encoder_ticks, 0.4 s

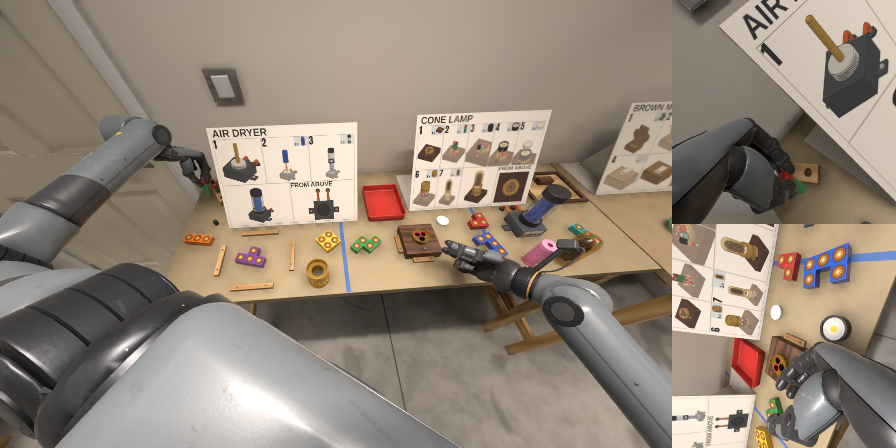R joints 9 58 -29 125 82 -39 107, 505 -73 128, 1 100 0, 57 -1 -82, 30, tips 17 24 124, 26 70 125, 6 70 125, -13 40 67. L joints -29 70 32 93 79 -63 -1, 394 667 114, -10 -8 -99, -97 -23 12, 4, tips 17 -36 123, 24 -58 125, 6 -56 124, -13 -41 58. Torso joints 700. Base. Head 28 52. Camera 117 36 588, 54 29 -79, 48 -88 0
2154,2713,1723,3466,2984,1609,3263,30,17,24,124,26,70,125,6,70,125,-13,40,67,1716,2848,2407,3108,2942,1329,2033,4,17,-36,123,24,-58,125,6,-56,124,-13,-41,58,700,0,0,2048,2371,2638

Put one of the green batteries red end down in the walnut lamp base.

2154,2712,1721,3467,2980,1610,3266,29,17,24,124,26,70,125,6,70,125,-13,40,67,1640,2862,2530,3143,3053,1124,2116,0,18,-49,119,24,-51,122,6,-50,122,-13,-42,57,700,0,0,2048,2371,2638
